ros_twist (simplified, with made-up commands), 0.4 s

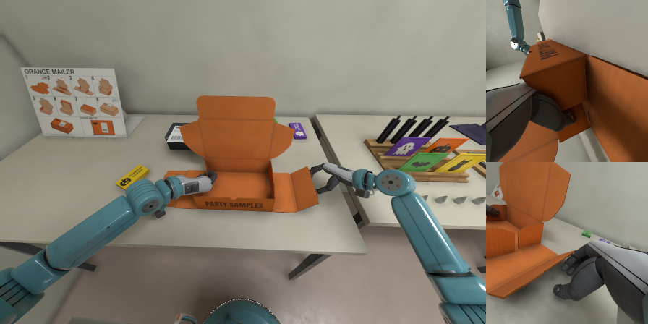R 539 -213 21, -2 50 -87, 92 35 17, 31, tips 15 22 125, 21 67 125, 4 68 125. L 535 167 38, 87 1 -49, -2 100 0, 0, tips 15 -40 124, 21 -52 125, 4 -51 125. Base. Head 5 47. Camera 180 6 502, 68 6 -73, 9 -100 0

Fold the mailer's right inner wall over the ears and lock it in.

right_twist: {linear: {x: -0.003, y: 0.093, z: 0.027}, angular: {x: -0.06, y: -0.04, z: 0.08}}
right_gripper: {position: 0.003}
right_thumb: {thumb_x: 0.003, thumb_y: 0.032, thumb_z: -0.008}
right_index: {index_x: -0.002, index_y: -0.019, index_z: -0.006}
right_middle: {middle_x: 0.000, middle_y: -0.009, middle_z: -0.003}
left_twist: {linear: {x: 0.000, y: 0.000, z: 0.000}, angular: {x: 0.00, y: 0.00, z: 0.00}}
left_gripper: {position: 0.000}
left_thumb: {thumb_x: 0.000, thumb_y: 0.000, thumb_z: 0.000}
left_index: {index_x: 0.000, index_y: 0.000, index_z: 0.000}
left_middle: {middle_x: -0.001, middle_y: 0.004, middle_z: -0.002}
cmd_vel: {linear: {x: 0.000, y: 0.000}, angular: {z: 0.000}}
head: {pan: 0.00, tilt: 0.00}
